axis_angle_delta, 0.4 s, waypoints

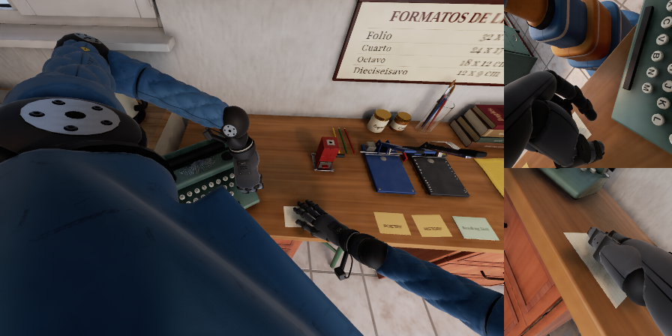R 396 104 784, 3 19 -98, 17 97 19, 28, tips 58 103 74, 33 142 96, 6 153 102, -22 144 97. L 313 323 949, 51 12 -85, 59 67 45, 15, tips 17 -25 123, 25 -68 125, 6 -44 75, -13 -40 67. Camera 78 58 1475, 40 45 -80, 75 -66 0

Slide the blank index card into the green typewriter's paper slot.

right position: 0.3 0.0 -0.4; rotation: 0.50 -0.24 -0.83 0.1; gripper: 2.8; thumb: 0.0 0.0 0.0; index: 0.0 0.1 0.0; middle: 0.0 0.0 0.0; ring: 0.0 0.0 0.0
left position: 0.0 0.0 0.0; gripper: 1.5; thumb: 0.0 0.0 0.0; index: -0.1 0.0 0.0; middle: 0.0 0.1 0.0; ring: 0.0 0.0 0.0
